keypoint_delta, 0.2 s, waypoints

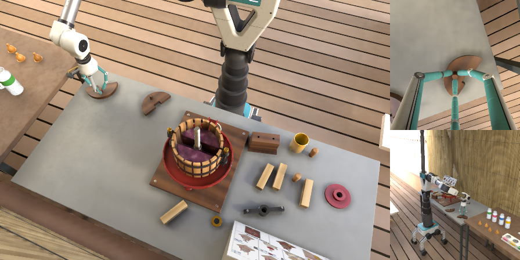R -466 1053 798, 0 100 1, -22 0 98, 17, tips 0 -15 200, 12 7 200, -14 8 199. Base. Camera 1091, -2 88 48, 100 2 0

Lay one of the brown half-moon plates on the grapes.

R500500500497500511502500489t500506500i494497500m505497500 B500500500
